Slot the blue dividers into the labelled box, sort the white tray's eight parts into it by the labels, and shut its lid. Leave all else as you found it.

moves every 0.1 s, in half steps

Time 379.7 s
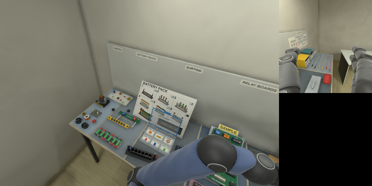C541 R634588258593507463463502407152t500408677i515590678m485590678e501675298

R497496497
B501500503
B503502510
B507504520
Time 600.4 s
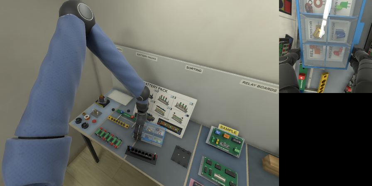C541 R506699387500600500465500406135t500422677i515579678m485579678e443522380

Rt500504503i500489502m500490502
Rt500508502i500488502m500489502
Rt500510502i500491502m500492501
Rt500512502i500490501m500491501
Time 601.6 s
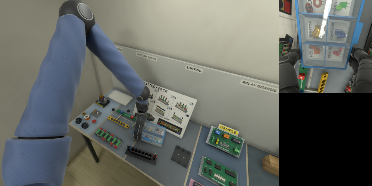C541 R506699387500600500465500406132t500422678i515576678m485576678e443522380

R504496493500502500500
R510496490500504500500
R515496484499506501500
R518496481499506501500
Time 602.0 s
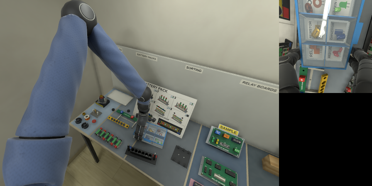C541 R509699385500600500462500407132t500421678i515576678m485575678e445522380

R521498479500508500500e530506501
R524498479500510500500
R524496479500510500500
R524496481500508500500
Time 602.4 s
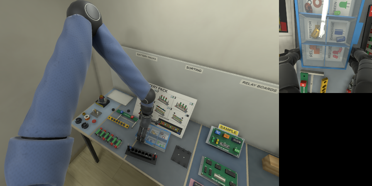C541 R514699381500600500456500410132t500421678i515576678m485575678e450522380

R522498483500508500500
R521498484500508500500
R520496486499508499500
R518496487499506499500
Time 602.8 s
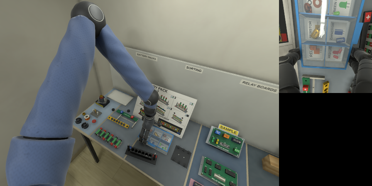C541 R518699379501600500451500413132t500421678i515576678m485575678e453523380

R513498490500504500500
hold
R501496496
hold
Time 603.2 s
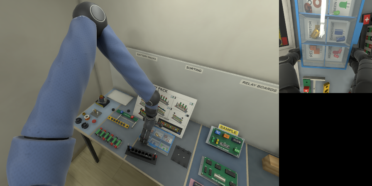C541 R519699378500600500451500413132t500421678i515576678m485575678e455523380

Ri500489502
hold
Rt500506501i500494501m500496501
Rt500500499i500500499m500500501
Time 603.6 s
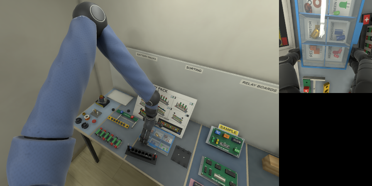C541 R519699378500600500450500413132t500421678i515576678m485575678e455523380

Rt500499500i500502500m500502500
Rt500497500i500503500m500503500
Rt500496501i500504501m500503500
Rt500493500i500508500m500508500
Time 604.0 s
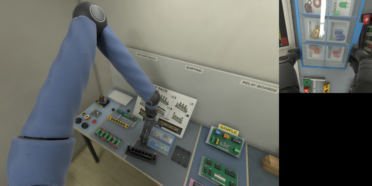C541 R519699378500600500450500413141t500417677i515581678m485580679e455523380

Rt500492500i500510500m500510500
Rt500494499m500508500
hold
Rm500501500
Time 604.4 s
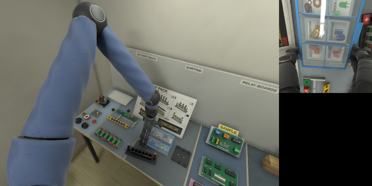C541 R519699378500600500450500413152t500410677i515590678m485589678e455523380

Rt500499500
hold
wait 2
R500486497
R500466497
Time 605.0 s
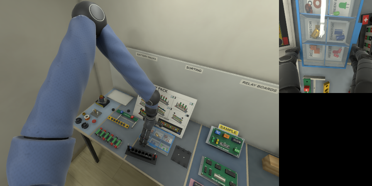C541 R519698378500600500450500413152t500409677i515590678m485589678e454522379

R501450496e490472485
R501442493e488468480
R505436486506500497500e484464476
R511428472514500491500e480456469
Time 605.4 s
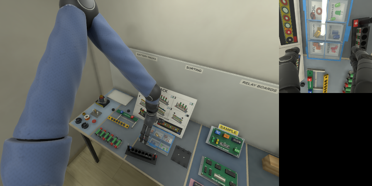C541 R520685376502600503450504413152t500409677i515590678m485589678e450514374

R515422462520500488500
R518418456524500487500
R518428459522500488500
R515444467517500491500
